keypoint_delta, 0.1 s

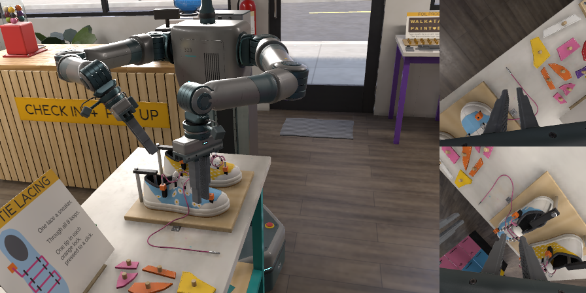R -231 534 1113, 52 85 -13, -35 34 87, 28. L -84 588 929, -3 100 -9, -69 -9 -72, 18. Base. Camera 1574, -3 43 90, 100 6 0

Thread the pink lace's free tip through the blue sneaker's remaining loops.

R534488470495510519460516490 L517559468517504509494499524 B500500500
